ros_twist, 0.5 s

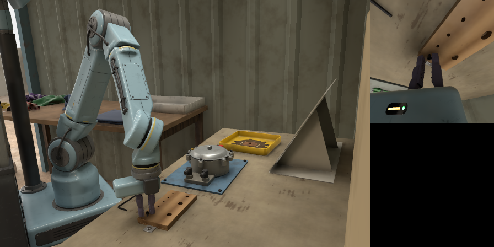R 154 -379 32, -1 0 -100, 99 -17 -1, 15. Base. Camera -103 -985 405, 51 83 -24, 85 -53 -4

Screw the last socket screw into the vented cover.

twist: {linear: {x: -0.002, y: 0.001, z: 0.000}, angular: {x: 0.00, y: 0.00, z: 0.00}}
gripper: {position: 0.000}
cmd_vel: {linear: {x: 0.000, y: 0.000}, angular: {z: 0.000}}
